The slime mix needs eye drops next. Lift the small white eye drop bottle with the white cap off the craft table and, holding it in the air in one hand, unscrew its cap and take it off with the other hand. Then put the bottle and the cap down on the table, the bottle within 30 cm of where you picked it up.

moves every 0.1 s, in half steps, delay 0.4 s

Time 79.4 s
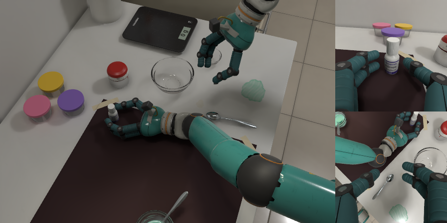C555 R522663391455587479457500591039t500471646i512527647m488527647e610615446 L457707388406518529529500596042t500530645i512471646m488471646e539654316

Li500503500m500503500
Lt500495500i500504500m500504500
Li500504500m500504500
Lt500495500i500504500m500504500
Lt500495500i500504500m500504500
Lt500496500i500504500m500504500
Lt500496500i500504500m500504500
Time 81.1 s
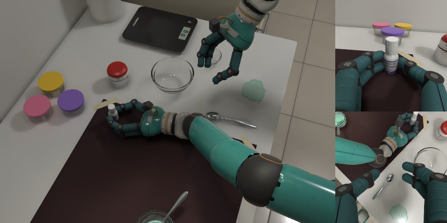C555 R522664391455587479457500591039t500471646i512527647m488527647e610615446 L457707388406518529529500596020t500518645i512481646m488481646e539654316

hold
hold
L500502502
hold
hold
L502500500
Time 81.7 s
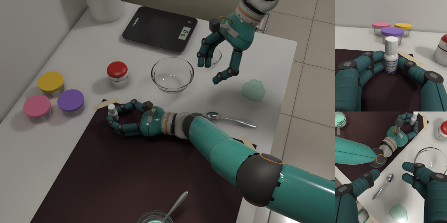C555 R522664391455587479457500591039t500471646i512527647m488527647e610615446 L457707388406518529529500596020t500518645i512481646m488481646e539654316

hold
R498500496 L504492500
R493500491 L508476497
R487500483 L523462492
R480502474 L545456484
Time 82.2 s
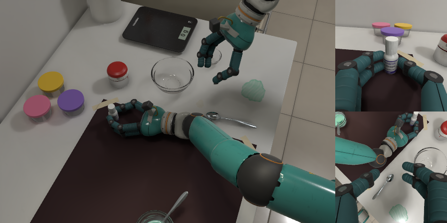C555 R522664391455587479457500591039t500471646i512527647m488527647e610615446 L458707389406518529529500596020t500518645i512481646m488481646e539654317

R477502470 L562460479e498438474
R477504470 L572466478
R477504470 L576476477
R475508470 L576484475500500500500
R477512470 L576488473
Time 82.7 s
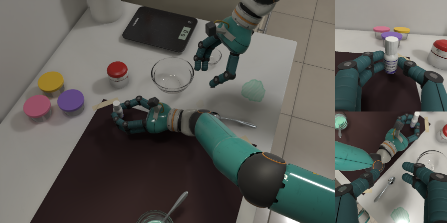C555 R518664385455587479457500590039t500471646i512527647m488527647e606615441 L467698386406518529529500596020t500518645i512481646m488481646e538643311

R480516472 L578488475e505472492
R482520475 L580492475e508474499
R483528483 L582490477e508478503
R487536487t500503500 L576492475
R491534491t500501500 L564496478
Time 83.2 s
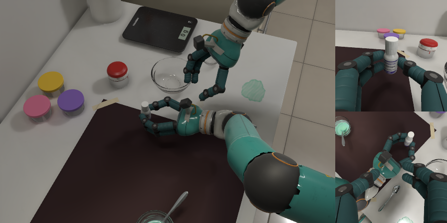C555 R512666377455587478457501590041t500469646i512527647m488527647e599616435 L488694379406518529530500595020t500518645i512481646m488481646e538634307

R495536492e492506495 L551498484
R498532496 L537498491
R500526498 L524500494
R500524500
R500518500
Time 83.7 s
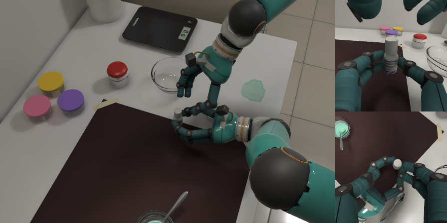C555 R509674374455587479457500590039t500471646i512527647m488527647e595619432 L505692373406518529530500595020t500518645i512481646m488481646e540630307

R500514500 L500500500
hold
R500502500
hold
hold
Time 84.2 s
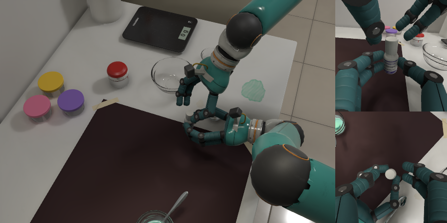C555 R509680373455587478457500590039t500471646i512527647m488527647e594621432 L509692372406517529530500596020t500518645i512481646m488481646e540630308

R502508500t500502500i500499500m500499500 Lt500484493i500513495m500514495
R502514500t500511497i500492498m500492498 Lt500472485i500523490m500523490
R502514500502500500500t500504500i500496500m500496500 Lt500465479i500529487m500529486
R502510498t500511497i500491498m500491498 Lm500529486
R502506498t500520492i500484495m500484495
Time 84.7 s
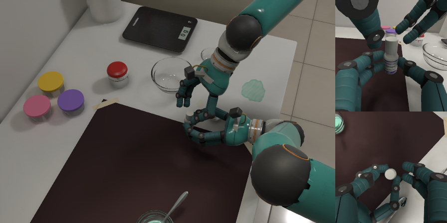C555 R509681373455587478457500590039t500471646i512527647m488527647e594621432 L509692372406517529529500596020t500518645i512481646m488481646e540630308

Rt500498501i500501501m500501501 Lm500529486
Rt500492503i500506502m500506502 Li500528487
Rt500499502i500502502m500501502
Rt500519492i500485495m500485495
Rt500533482i500473489m500474489
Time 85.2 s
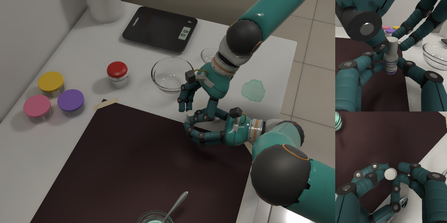C555 R509684373455587479457500590012t500486642i512514644m488515644e593622432 L509692372406517529530500595018t500517644i512482646m488482646e540630308

Rt500496501i500498501m500498501
Rt500505499i500500501m500496500
Rt500519491i500490496m500486495
Rt500534480i500479489m500476488
R500500502t500533479i500478488m500475487
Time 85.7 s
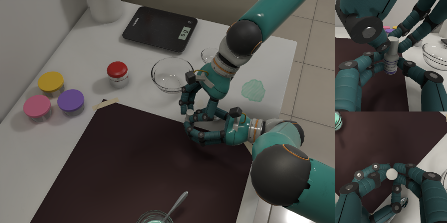C555 R509684373455587479457500590009t500486643i512511644m488513644e593622432 L509692372406517529530500596018t500517644i512482646m488482646e540630308

Rt500533479i500478488m500474486
Rm500473486
Rt500532480
hold
hold
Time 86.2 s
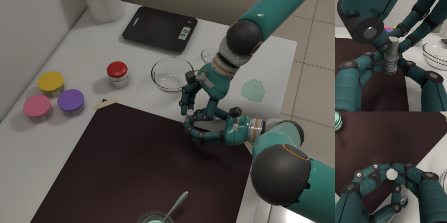C555 R509684373455587479457500590007t500487643i512510644m488513645e593622432 L509692372406518529530500596018t500517644i512482646m488482646e540630308

R498500502500486500500
R498500504500468500500
R499500506498462500500
R499500506498460500500
R498500504500460502500e495524508
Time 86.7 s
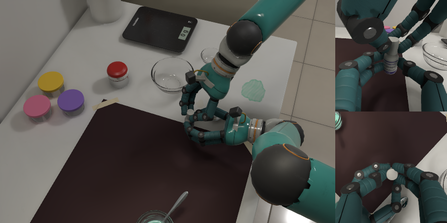C555 R509684373457587476451499587007t500487643i512510644m488513645e593623433 L509692372406517529530501596018t500517644i512483646m488482646e540630308

R496500502500460502500
R496500502498458500500 Lt500464478i500525489m500527488
R496498502498458500500
R498500500498458500500 Lt500462477i500523490m500525489
R498500498498458502500
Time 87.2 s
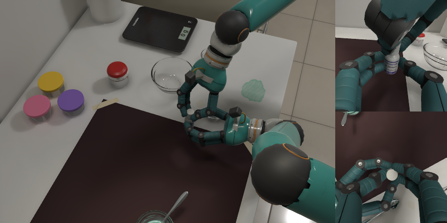C555 R509684373466587464426499568007t500487643i512509644m488513645e592630436 L509692372406518528529501596018t500519645i512484645m488484644e540630308

R498498500498458502500
R498498500500458500500
R498500500500458500500
R498500498498458500500t500533479i500481490m500474487
R498500498498460500500
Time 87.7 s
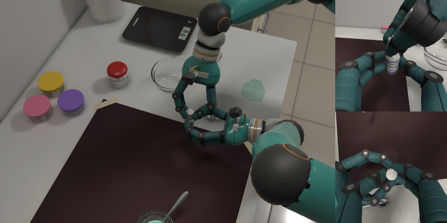C555 R509684373482587454407500537007t500486644i512509644m488512644e587637433 L509692372406518528528501596018t500519646i512485644m488484644e540630308

R498500498498458500500 Lt500461475i500522491m500524491
R498500498498458500500
R498500498500460500500
R500500498500474500500
Rt500533478i500484491
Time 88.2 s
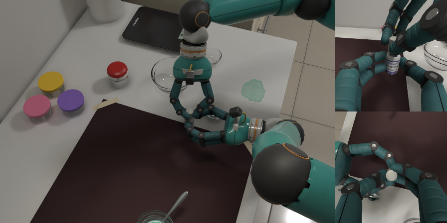C555 R509684374500587451400500501006t500486644i512507643m488512644e581642423 L509692372405518527528501596018t500520646i512485644m488485643e540630308

Lt500464477i500526488m500527488
hold
Rt500525486i500487494m500478491 Lt500467480i500526488m500526488
Rt500509496i500495498m500492497 Lt500472485i500521491m500522492
Rt500499500i500501500m500501500 Lt500477489i500517493m500518494
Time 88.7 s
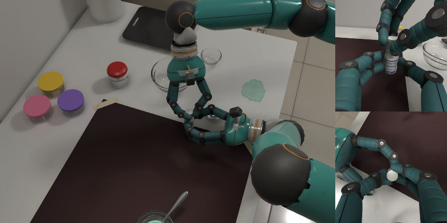C555 R509684373509587451401500483006t500488643i512507644m488514645e577643413 L509692372406518529529501596018t500517644i512482646m488482646e540630308

Rt500498500i500501499m500501500 Lt500479490i500515494m500515495
Rt500497500i500502499m500503500 Lt500481492i500513495m500514495
Rt500497499i500503499m500504500 Lt500483493i500512496m500513496
Rt500489501i500515501m500511501 Lt500484493i500511496m500512496
Ri500518502m500510501 Li500510496m500511496
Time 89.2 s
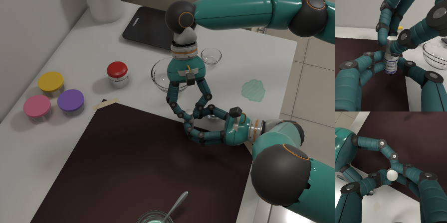C555 R509684373509587451401500483011t500485644i512510644m488516645e577643413 L509692372406518529530500596019t500518645i512482646m488482646e540630308

Ri500516502m500506501 Lt500485494
Rt500497501i500506501 Lt500486494
R500498498502504500500i500500501 Lm500511497
R500496498514522501500e514474529 Lt500486495i500510497e500502500
R502494496528542502500 Lt500487495m500510497
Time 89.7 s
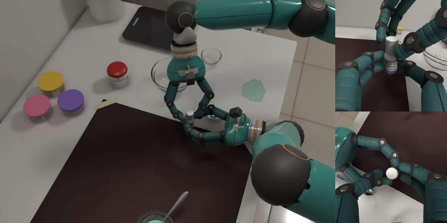C555 R509684373509587451401500483034t500474645i512526646m488526646e577643413 L509692372406518529529500596019t500518645i512481646m488481646e540630308

R504494496534566499500
R503494494534586495500
R501496494531594489500e508448477
R501496492531594483500
R499496494528594478500
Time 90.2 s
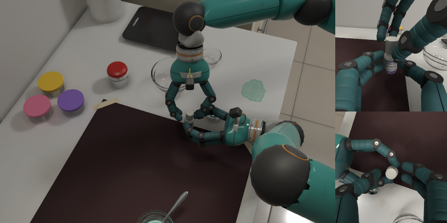C555 R509683373496594466401501513036t500473645i512526647m488526646e581636419 L509692372406517529529500596020t500518645i512481646m488481646e540630308

R498498496522596474500
R498500498511596483500e484506433
R500500498503594494500
R500498502502594500500
R500502500500596500500e502494496
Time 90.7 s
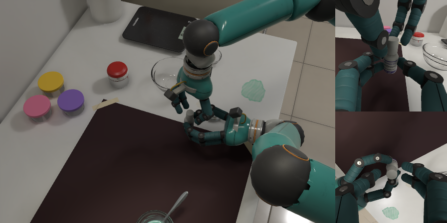C555 R509683372500600499454501589035t500473645i512526647m488526646e579629404 L509692372406518529529500596020t500518645i512481646m488481646e540630308

R500502500500596500500
R500500500500592500500
R500498500500576500500
R500500500500558500500e503490494
R500500500500532500500
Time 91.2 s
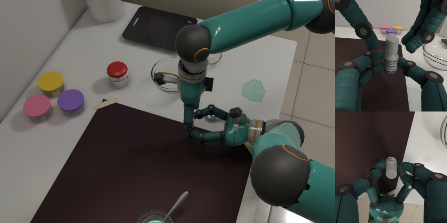C555 R509683373500600501532499595035t500473645i512526647m488526646e579628400 L509692372406518529529500596020t500518645i512481646m488481646e540630308

hold
hold
R500500500500500500500
R500500500
R500500500500502500500t500502500i500498500m500498500
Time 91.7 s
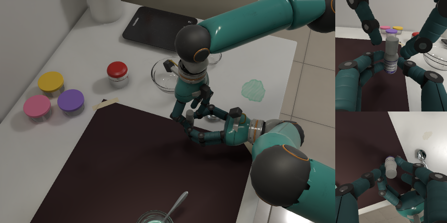C555 R509683373500600500569500572035t500473645i512526647m488526646e579626398 L509692372406517529529500596020t500518645i512481646m488481646e540630308

R498500502500512502500t500504499i500497499
R496500502498520504500t500501500i500498500
R496500502498522504500t500504499i500496499m500497500
R498500500500518500500t500499500i500500501m500500501
R500500500500510500500i500501500
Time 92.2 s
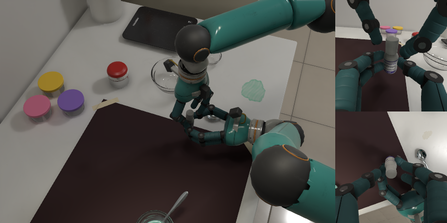C555 R509683373499600500573500568032t500476645i512524646m488524646e579626399 L509692372406517529529500596020t500518645i512481646m488481646e540630308

R500500500500504500500t500498501m500501500
hold
Rt500503501i500496500m500495500
Rt500505500
Rt500505500i500495500m500495500
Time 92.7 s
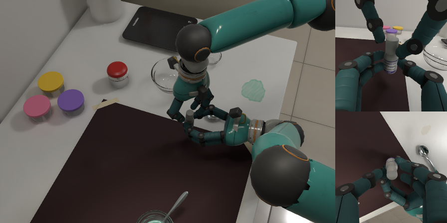C555 R508683373498600500580501559032t500475645i512524647m488524647e579626400 L509692372406517529529500596020t500518645i512481646m488481646e540630308

Rt500506500i500495500m500495500
Rt500505500i500495500m500495500
Rt500505500i500495500m500495500
Rt500505500i500495500m500495500
Rt500505500i500495500m500495500
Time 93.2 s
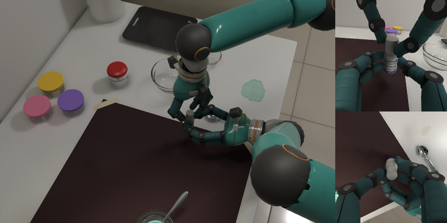C555 R508683373498600500580501559021t500480646i512519646m488519647e579626399 L509692372406517529529500596020t500518645i512481646m488481646e540630308

Rt500500499i500495500m500499500
Rt500499499i500495500
Ri500495500m500500499
Rt500505498i500498499m500496498
Rt500511496i500496497m500492497
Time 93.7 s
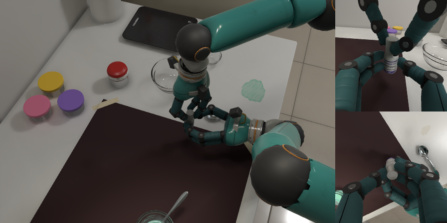C555 R508683373498600500580501559011t500485646i512512647m488514647e579626399 L509692372406518529530500596020t500518645i512481646m488481646e540630308

hold
R500500500500496500500t500511496i500494497m500491497
R500500500500474500500t500511496i500493497
R500500500502446500500m500490497
R500500500502420500500
